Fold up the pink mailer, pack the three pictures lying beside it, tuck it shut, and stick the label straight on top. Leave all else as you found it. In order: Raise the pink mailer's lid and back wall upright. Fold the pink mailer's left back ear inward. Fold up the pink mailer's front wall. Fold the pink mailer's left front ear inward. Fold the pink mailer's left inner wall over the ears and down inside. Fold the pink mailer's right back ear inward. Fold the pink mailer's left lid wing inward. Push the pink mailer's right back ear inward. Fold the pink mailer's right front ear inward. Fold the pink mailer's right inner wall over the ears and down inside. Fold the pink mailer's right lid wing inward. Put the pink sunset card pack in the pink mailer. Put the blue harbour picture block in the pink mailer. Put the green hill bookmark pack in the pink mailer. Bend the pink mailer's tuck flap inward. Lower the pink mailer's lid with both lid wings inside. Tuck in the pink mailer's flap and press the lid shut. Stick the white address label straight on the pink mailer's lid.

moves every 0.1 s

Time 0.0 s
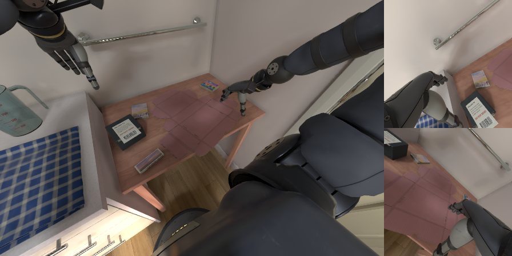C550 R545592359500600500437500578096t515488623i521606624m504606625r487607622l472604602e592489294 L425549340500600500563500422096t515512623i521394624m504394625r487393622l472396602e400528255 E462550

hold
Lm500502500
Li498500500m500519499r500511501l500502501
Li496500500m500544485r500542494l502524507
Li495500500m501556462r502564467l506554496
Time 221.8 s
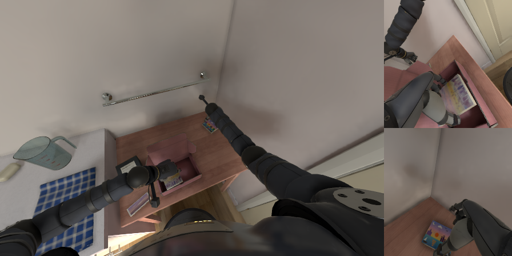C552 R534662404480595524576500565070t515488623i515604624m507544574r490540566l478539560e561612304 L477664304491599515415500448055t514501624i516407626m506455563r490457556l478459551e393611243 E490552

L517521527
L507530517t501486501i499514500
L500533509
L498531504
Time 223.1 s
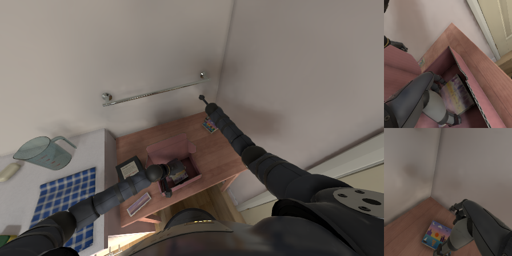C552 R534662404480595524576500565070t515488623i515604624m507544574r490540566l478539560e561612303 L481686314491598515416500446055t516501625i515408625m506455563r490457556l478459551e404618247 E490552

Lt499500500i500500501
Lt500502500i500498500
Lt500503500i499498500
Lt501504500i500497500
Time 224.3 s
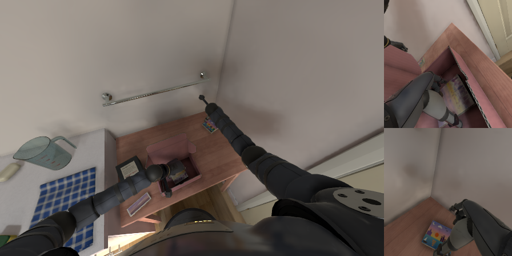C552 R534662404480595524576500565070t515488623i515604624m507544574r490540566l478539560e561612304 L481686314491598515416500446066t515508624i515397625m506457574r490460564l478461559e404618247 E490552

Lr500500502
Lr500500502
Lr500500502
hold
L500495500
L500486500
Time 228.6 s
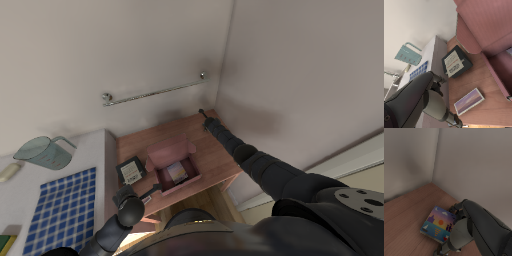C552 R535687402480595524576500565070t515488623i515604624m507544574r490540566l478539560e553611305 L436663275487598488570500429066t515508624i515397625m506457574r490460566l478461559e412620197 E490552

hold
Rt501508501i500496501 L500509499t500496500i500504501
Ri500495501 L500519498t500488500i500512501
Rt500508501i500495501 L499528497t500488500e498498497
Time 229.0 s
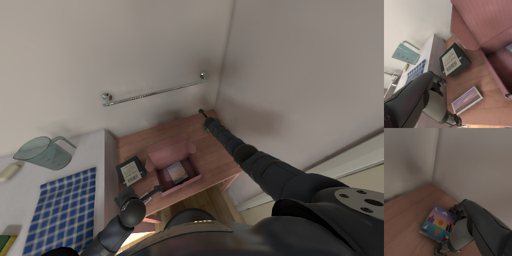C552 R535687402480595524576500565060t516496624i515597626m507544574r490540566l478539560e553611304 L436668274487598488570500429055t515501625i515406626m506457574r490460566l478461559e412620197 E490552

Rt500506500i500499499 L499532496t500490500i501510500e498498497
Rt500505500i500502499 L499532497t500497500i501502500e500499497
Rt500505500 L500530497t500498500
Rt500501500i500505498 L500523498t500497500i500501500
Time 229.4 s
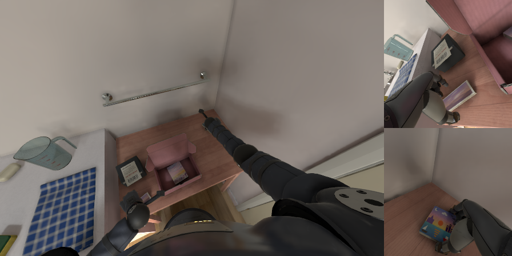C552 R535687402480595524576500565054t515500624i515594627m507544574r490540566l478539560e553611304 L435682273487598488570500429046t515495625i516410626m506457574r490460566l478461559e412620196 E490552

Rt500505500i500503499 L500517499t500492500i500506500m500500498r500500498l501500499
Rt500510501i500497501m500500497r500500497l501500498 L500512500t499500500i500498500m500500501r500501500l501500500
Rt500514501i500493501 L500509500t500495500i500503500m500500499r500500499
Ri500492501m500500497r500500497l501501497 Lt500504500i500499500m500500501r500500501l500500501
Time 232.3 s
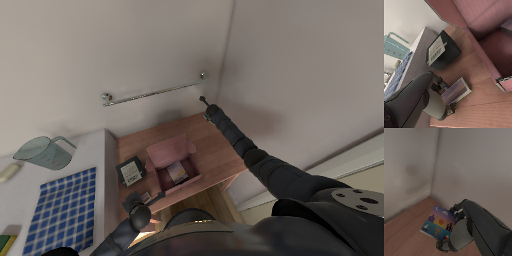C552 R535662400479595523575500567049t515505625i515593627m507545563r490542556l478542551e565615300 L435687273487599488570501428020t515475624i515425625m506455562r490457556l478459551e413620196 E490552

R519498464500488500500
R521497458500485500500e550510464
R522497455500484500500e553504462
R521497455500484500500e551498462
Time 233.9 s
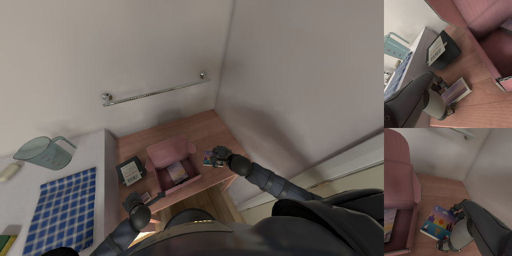C552 R529660323470595502502499600049t515505625i515593627m507545563r490542556l478542551e612613253 L435687273487598488570501428020t515475624i515425626m506455562r490457556l478459551e413620196 E490552

R467502474499483500500
R465503483499482501500
R464503489500482501500
R464503490500482500500
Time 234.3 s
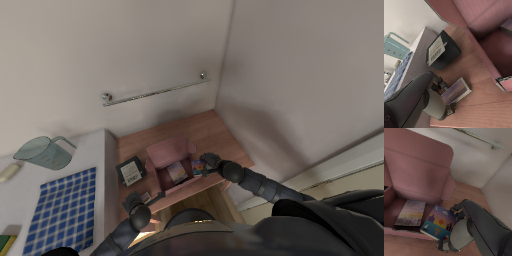C552 R514661313470595493475499597049t515505625i515593627m507545563r490542556l478542551e607616256 L435687273487598488570501428020t515475624i515425626m506455562r490457556l478459551e413620196 E490552

R460503492500482500500
R454503495500483500500
R451503498500486500500e467514527
R452505500499488500500 L500500499
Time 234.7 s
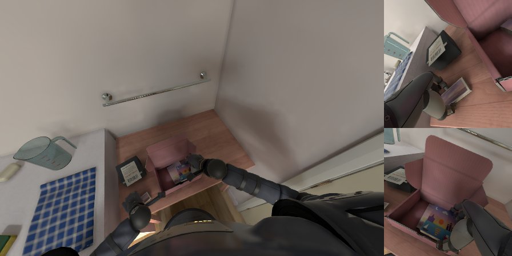C552 R494663309473595486452499588049t515505625i515593627m507545563r490542556l478542551e595622267 L435687273487598488570501428020t515475624i515425626m506455562r490457556l478459551e413620196 E490552

R462514503499491500500 L500497499
R474524506500495501500 L500490499t500490498i501511498l500499500
R487529506501498501500t501510500i500489501r500501500 L500478500t500494499i501506499
R495529505 L501469500t500495499i501505499m500501502r500500501l500500501e493496499
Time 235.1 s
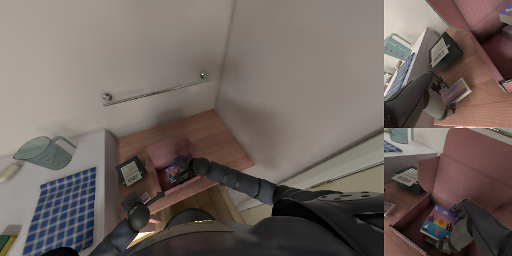C552 R482672311475595483443500582049t515505625i515593627m507545563r490542556l478542551e584626271 L435682273487598488570500428021t515476624i515425626m506455562r490457556l478458551e413620195 E490552

R499523503500500500500 L501463499r500501502l501501501e493496500
R501518502 L500461500t500494499i500507499e494498501
R501513501 L500467500t500492498i500508499
R500509499 L500475500t500491498i500509499r500499499
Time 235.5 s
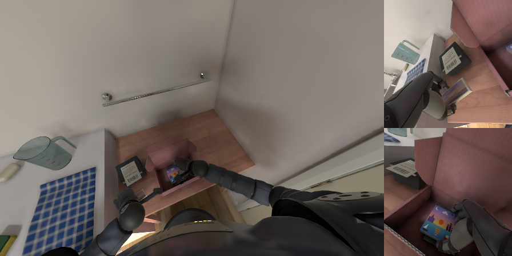C552 R481681312475595483443500582049t515504625i515592627m507545563r490543556l478542551e582627271 L436666273487599488570500428021t515476624i515425625m506456564r490458557l478459552e410618195 E490552

R500505499 L500486500t501489498i501511499m500499499l500499499
Lt501489497i502512498
L500500500t501488497i502513498
Lr500500499
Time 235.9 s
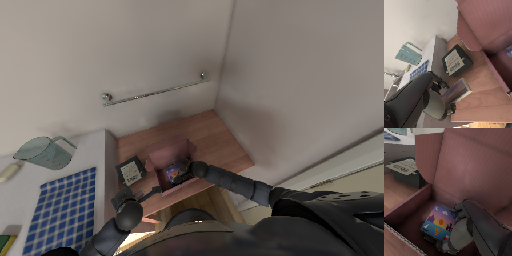C552 R481682312475595483443500582049t515504625i515592627m507545563r490543556l478542551e582627270 L435662273487598488570500428020t515475624i516425626m506455563r490457556l478458551e410619196 E490552

hold
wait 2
L500501500
hold
hold
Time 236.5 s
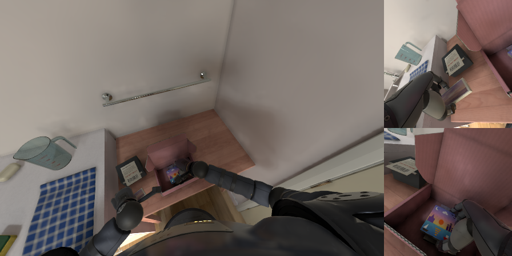C552 R481682312475595483443500582049t515504625i515592627m507545563r490543556l478542551e582627270 L435663273487598488570500428020t515475624i516425626m506455563r490457556l478458551e410619196 E490552

hold
Rt500506500i501495501
Rt499500500i500499500
Rt500498500i500501500
Rt500497500i499502500
Rt501497500i500504499
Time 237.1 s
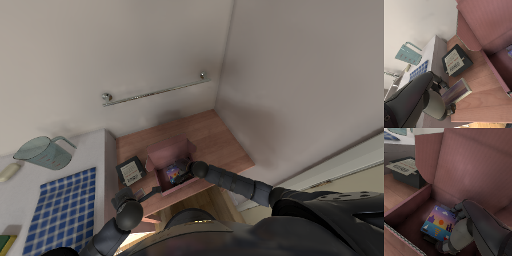C552 R481682312475595483443500582053t515502625i515594627m507545563r490543556l478542551e582627270 L435663273487598488570500428020t515475624i516425626m506455563r490457556l478458551e410619196 E490552

Rt500491500i500506499m500499503r500499502l500499501
Ri501506499m500499506r500499504l501498505
Ri501508498l500499503
Rt500498500i500504499m500500506r500499506l501498505
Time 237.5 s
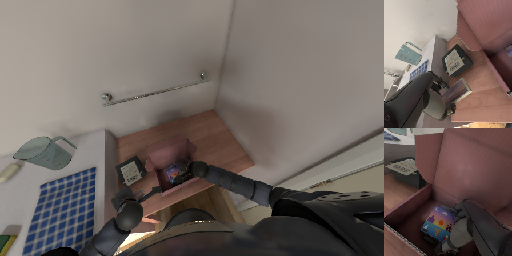C552 R481682312475595483443500582064t515493625i515601625m507544568r490542560l478540555e582627270 L435663273487598488570500428020t515475624i516425626m506455563r490457556l478458551e410619196 E490552

Ri500501500m500500506l501499504
Rr500499505
Rl500500502 Lt502488497i500512498m500500499
hold
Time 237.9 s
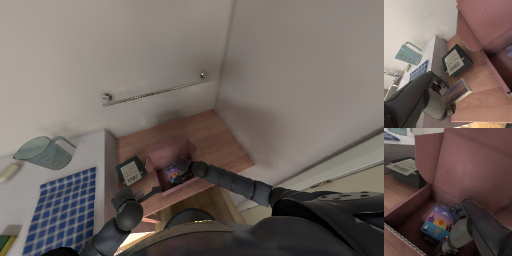C552 R481682312475595483443500582065t515492624i515602625m507544574r490540565l479539558e582627270 L435663273487598488570500428020t515475624i516425626m506455563r490457556l478458551e410619196 E490552

Rl500500501
hold
Re497502494
Re492507481
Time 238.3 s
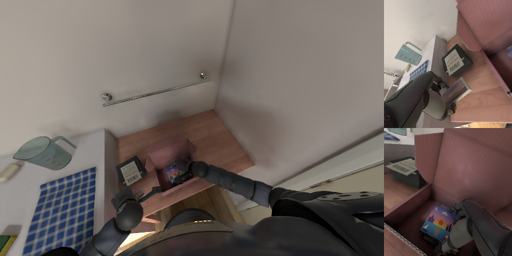C552 R481682312475595483443500582065t515492624i515602625m507544574r490540566l478539559e582627269 L435663273487598488570500428020t516475624i515425625m506455562r490457556l478458551e410619196 E490552

Re486510472
Re483510470
Re481509470
Re478508470
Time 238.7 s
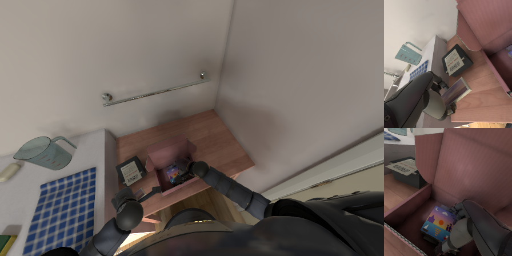C552 R481682312475595483443500582065t515492624i515602625m507544574r490540566l478539559e575631257 L435663273487598488570500428020t516475624i515425625m506455562r490457556l478458551e410619196 E490552

Re477506472
Re485503482
hold
hold
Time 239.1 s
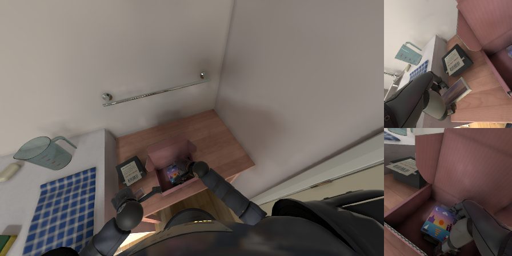C552 R481682312475595483443500582065t515492624i515602625m507544574r490540566l478539559e569633249 L435663273487598488570500428020t516475624i515425625m506455562r490457556l478458551e410619196 E490552

R500498501 Lt500488497i502512498
R500490500e505499505
R500481500e510498510
R500472500e508499509
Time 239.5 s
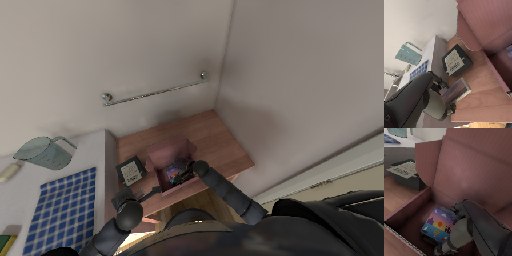C552 R481678312475595483444500583065t515492624i515602625m507544574r490540566l478539559e571633251 L435663273487598488570500428020t515475624i515425626m506455562r490457556l478458551e410619196 E490552

R502466500e504499506 L502500501
R508465498 L512499506500504500500
R517467497498499501500 L523499511500508500500
R532476495497498501500 L534499517500511500500
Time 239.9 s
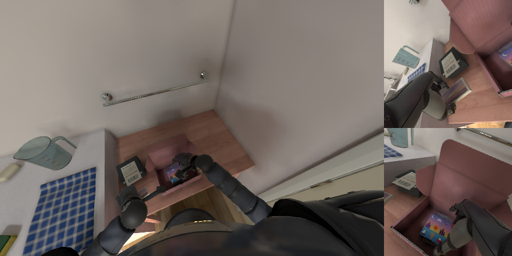C552 R485663311474595482443500582065t515492624i515602625m507544574r490540566l478539559e575632253 L441663276487598489565500424020t515475624i515425626m506455562r490457556l478458551e413621199 E490552

R545484495496498501500 L542499521500514500500t500490498i501510498e519517525
R551487498495497501500 L545499523500515500500t500494499i501506499e520516528
R550487503494496502500 L544499523500515500500t500495499m500500501r500500501e522515528
R547486511493496502500 L542500524500514499500i500506499m500501502l501501501e523513528
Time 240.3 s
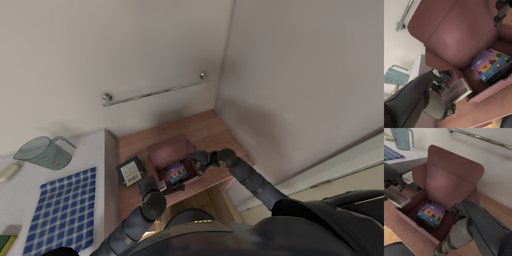C552 R506656311473593475440504580065t515492624i515602625m507544574r490540566l478539559e594625254 L459662286484598492547500412021t515476624i516425625m506455562r490457556l478458551e422628211 E490552

R544484518492496502500 L540501527500512499500t500495499i500505499r500501502e525511529
R538482527491495502500 L537501531501509499500t501494499i500507499e527509532
R528482535490494502500 L534503534501506500500t501492498i501508499e528507533
R508485543490494503500 L529507535500504500500t501491498i501510499m500499499r500499499e526504532
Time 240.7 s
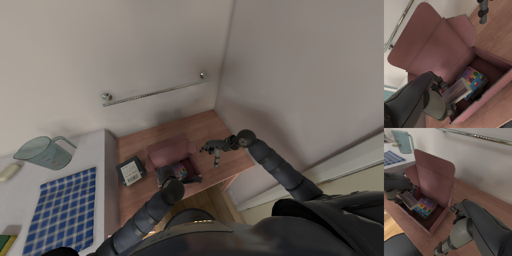C552 R521649320473589463435512575065t515492624i515602625m507544574r490540566l478539559e605616266 L474663298483598495535501406021t515476624i515425625m506456564r490458558l479459552e434633225 E490552

R489487547490495503500 L523511533500503499500t501489498i501511499l500499499
R479488547490495502500 L510518524t501489498i501512498r500499498
R478489546492495502500 L500524513t501488498i501513498
R481490538494496502500 L498522505t501488497
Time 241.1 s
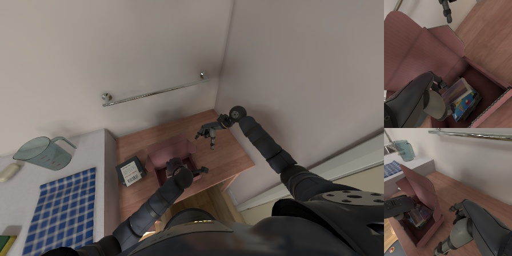C552 R515643342474580446427520565065t515492624i515602625m507544574r490540566l478539559e591614289 L481671310483598495532500405020t515476624i515425626m506455563r490457556l478458551e440633233 E490552

R486492528495497501500 L499517500i501512498
R494496515 L500512499t501490497i501510498m500500499
R499498505 L500509499t501494499i501506499
R500500500 L500505499t500495499i500505499m500501501r500500501l500501501
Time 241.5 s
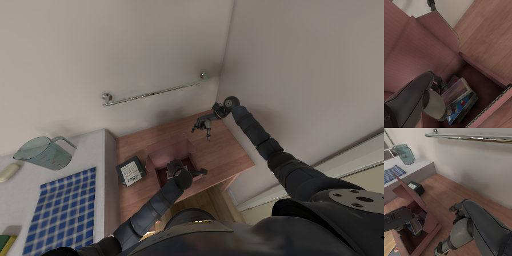C552 R512641350475577441425523562065t515492624i515602625m507544574r490540566l478539559e584612297 L481677311483599495532500405021t515476624i515425625m506455563r490457556l478458551e440633232 E490552

R500500499500500500500 Lm500501502
Lm500501503r500501502l501501502
hold
Rt500504500i500496500 Lt500496500i501504500m500500501
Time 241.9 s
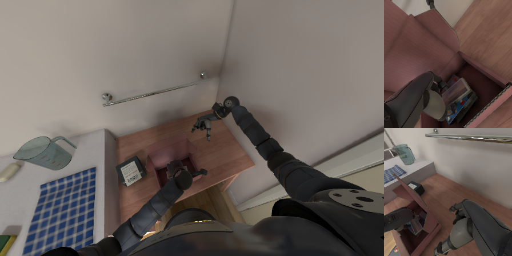C552 R512641350475577441425523562065t515492624i515602625m507544574r490540566l478539559e584612298 L481678311484599495532501405021t515476624i515425625m506456565r490458558l479459553e440633232 E490552

R500500500t500512500i500488500 Lt500499500i500501500m500500499r500500499l500500499
Ri500488500 Lt500501500i500499500r500499499l499500499
Rt500510500i500489500 Lt500502500i500498500
Rt500511500i500488500 Lt500503500i500497500
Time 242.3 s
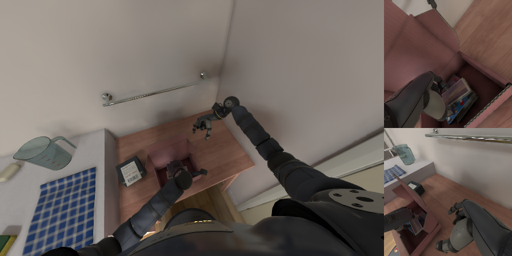C552 R512641350475577441425523562047t515504625i515589625m507544574r490540566l478539559e584612298 L481678311484599495532501405023t515478624i515423625m506456564r490457557l478459552e439633232 E490552

Rt500512500i500488500 Lt500504500i500496500
Rt500510500i500490500 Lt500509500i500495500m500500504r500502503l501501503
Rt500503500 Li500498500m500500506r500501503
Rt500502500 Lm500500506
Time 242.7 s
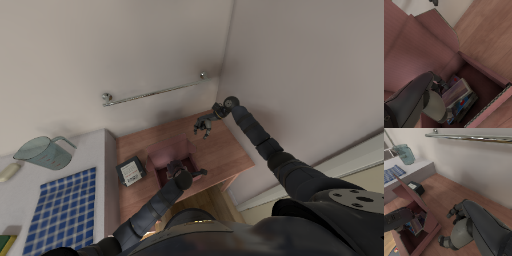C552 R512641350475577441425523562030t515515625i515576625m507544574r490540566l478539559e584612298 L481678311484599495532501405033t515485624i515418625m506456568r490459559l478460554e439633232 E490552

Rt500502500 Lm500500506r500502504l500500502
Rt500503500
Rt500503499i500495499 Lm500500503r500502504l500500502
Rt500501500i499500500
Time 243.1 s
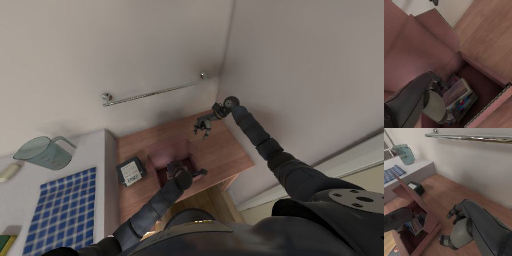C552 R512641350475577441425523562025t515518624i515573625m507544574r490540566l478539559e584612298 L481678311484599495532501405034t515487624i515419626m506456574r490461564l478460556e439633232 E490552

Ri500501500 Lr500500502l500500502
hold
Ri500501500 Lr500499501l501501502
hold
Ll501500501
Ll500500501
L500499500t500496500i500504500
L500492500t500488500i500512500
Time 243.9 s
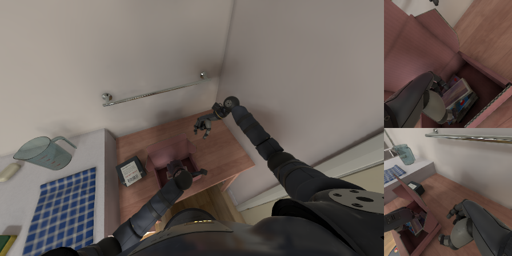C552 R512641350475577441425523562027t515518625i515575625m507544574r490540566l478539559e584612298 L481677311484599495532501405034t515487624i515420626m506456574r490460566l479461560e439633232 E490552

L500482500i500512500
L499470500504499500500t500499500i500502500e497500502
L499460499510498501500t501494499i501507499m500500499l500500499e495500499
L499456498514498501500t500499500i500503500m500500501l501500500e495500496
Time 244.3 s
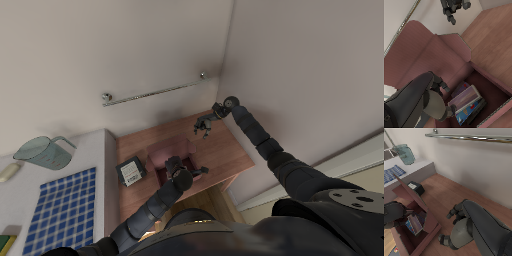C552 R512641350475577441425523562027t515518625i515575625m507544574r490540566l478539559e584612297 L481662311483598505533511406019t515477624i515430625m506456574r490460566l479461559e438633232 E490552

L498454498516498501500t500497500e495499496
L498452498516498501500t500501500i500501500m500500501e497499498
L498451499515497501500t501491498i501510497m500500498r500500499l500500499e500500502
L498451501512497500500t500498500i500501500m499500500r499500500l499500500e505500507
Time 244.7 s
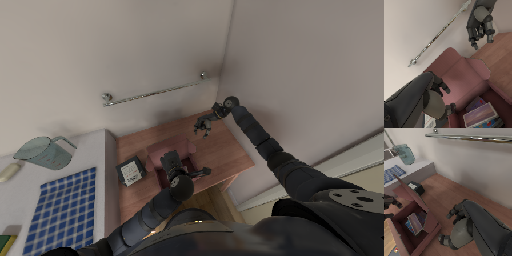C552 R512641350475577441425523562027t515518625i515575625m507544574r490540566l478539559e584612298 L480641312481594527536532413011t515473623i516437624m506456573r490460565l479461559e437633231 E490552

L499450502509497499500t500495499i500506499m500500499l500500499e509500512
L499450503507497499500t500491498i501509498m500500497r500500498l500500498e513499517
L497452506505498499500t500502501i500497501m500500501r500500501l501500500e516499522
L491462518500498497500l500500501e516497529
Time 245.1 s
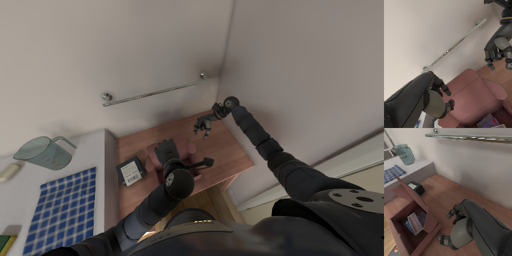C552 R512641350475577441425523562027t515518625i515575625m507544574r490540566l478539559e584612298 L479619314482592535540539417006t515469623i516439624m506457573r490460565l479461558e442632239 E490552

L485474530495499496500i499491502m500500502e514494533
L483489534492500496500m500500501e508493528
L485504531492500496500e502494518
L491516518495500497500
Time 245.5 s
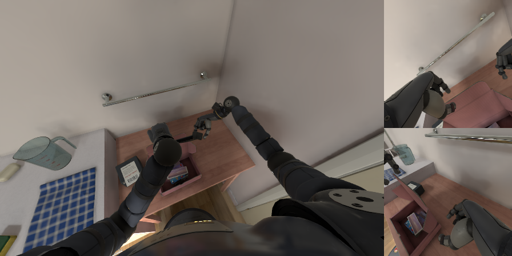C552 R512641350475577441425523562027t515518625i515575625m507544574r490540566l478539559e584612297 L472617327488596524543527414014t515474624i515433626m506456575r490460566l478461560e446630250 E490552

L498522504498500499500
L500520498499499500500
L500515499
L500509501499500499500
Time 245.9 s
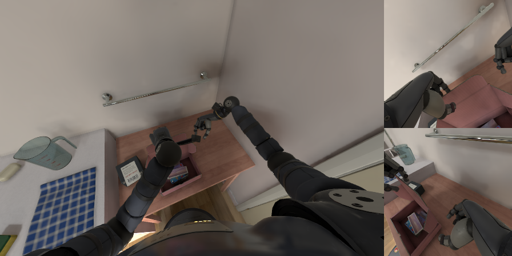C552 R512641350475577441425523562027t515518625i515575625m507544574r490540566l478539559e584612298 L472625328489597522544525414014t515474625i515433626m506456575r490460566l478461560e444631247 E490552

hold
L500500500500500500500
L500500499
Lt500494500i500505500
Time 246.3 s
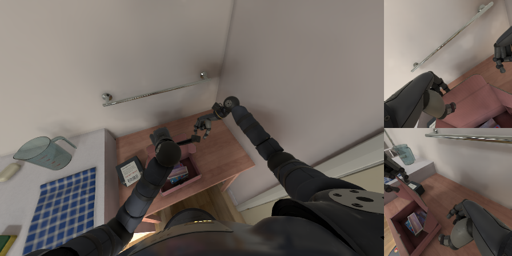C552 R512641350475577441425523562027t515518625i515575625m507544574r490540566l478539559e584612298 L472625328489597522544524413014t515474625i515433626m506456575r490460566l478461560e444631246 E490552

hold
Lt500494500i500506500
Lt500495500i501506500
Lt500495500i501506500
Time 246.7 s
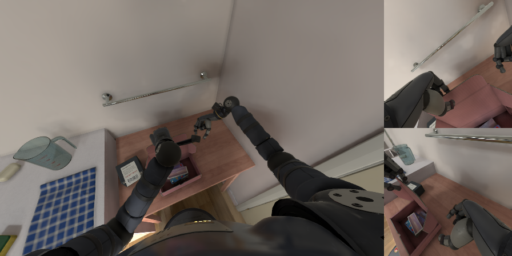C552 R512641350475577441425523562027t515518625i515575625m507544574r490540566l478539559e584612297 L472625327489597522544524413003t515467625i516440626m506457575r490460566l478461560e444631246 E490552

Lt500495500i501506500
Lt500495500i501506500
Lt499495500i500506500
Lt499495500i500505499
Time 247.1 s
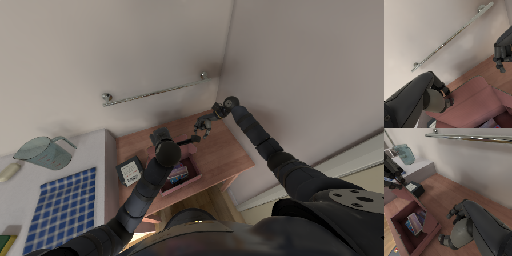C552 R512641350475577441425523562027t515518625i515575625m507544574r490540566l478539559e584612298 L472625328489597522544524413000t515462625i516446626m506457575r490460566l478461560e444631246 E490552

Lt500498499
Lt501490496i502511496m500500498r500500498l501500499
Lt502480492i503517493m500500497r500500497l501500497
Lt503473488i504520490m500500497
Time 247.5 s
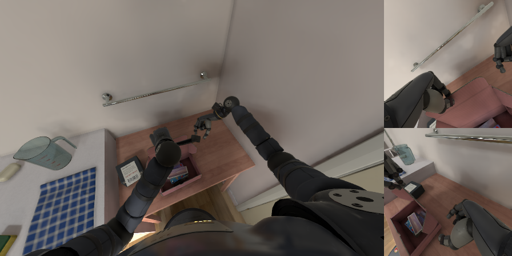C552 R512641350475577441425523562027t515518625i515575625m507544574r490540566l478539559e584612298 L472625327489597522544524413000t515463625i518451625m506456572r490460564l479461558e445631246 E490552

Li503518491m500500497r500500497
Lm500500497r500500497l501500497
Lt503476490i504520490m500500497
Lt503478491i504521490m500500497r500500497
